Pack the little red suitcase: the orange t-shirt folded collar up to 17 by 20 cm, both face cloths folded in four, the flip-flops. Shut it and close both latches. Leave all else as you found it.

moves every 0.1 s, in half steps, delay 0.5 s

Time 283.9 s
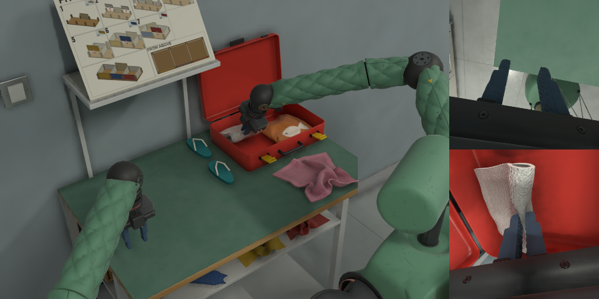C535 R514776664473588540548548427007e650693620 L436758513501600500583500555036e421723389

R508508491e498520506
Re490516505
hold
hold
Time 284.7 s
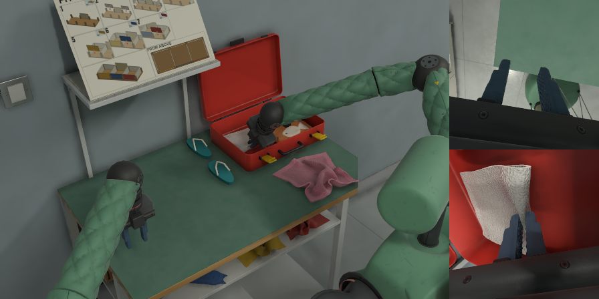C535 R519783658470584544547554430007e656697621 L436758513501600500583500555036e421723389

R502488501495500496500
R498476506488500492500
R494460510482500487500
R493450515476500485500
R491442513475500484500
R493440515473500482500
R492440512473500482500
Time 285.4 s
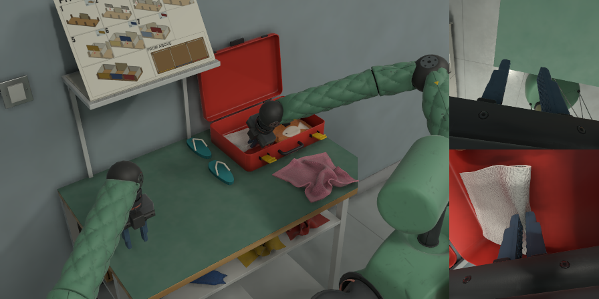C535 R518781658472587541548550428007e655696621 L436758513501600500583500555036e421723389

R494438513473500482500
R494438513475500484500
R496438515476500485500
R498446512480500486500
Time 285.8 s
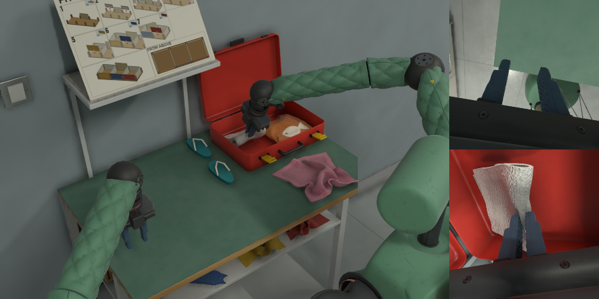C535 R516771661483595525553530421007e648694620 L436758513501600500583500555036e421723389

R499460507485500490500
R500476503492500494500
hold
hold
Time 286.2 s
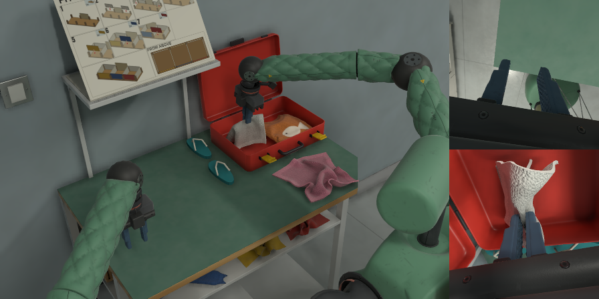C535 R514758665495600506555508417007e638693619 L436758513501600500583500555036e421723389

hold
hold
hold
R504498501
